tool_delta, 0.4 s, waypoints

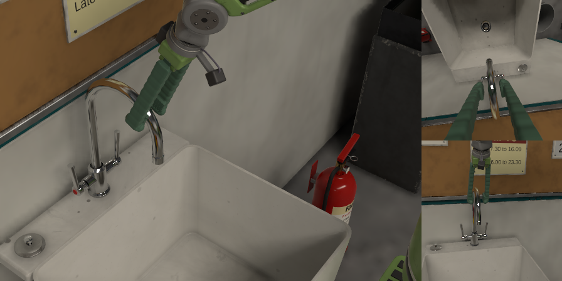R -99 826 1045, -34 91 25, -60 0 -80, 44. Camera 2008, 2 65 76, 100 -3 0

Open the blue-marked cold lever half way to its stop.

R520470454499501500500
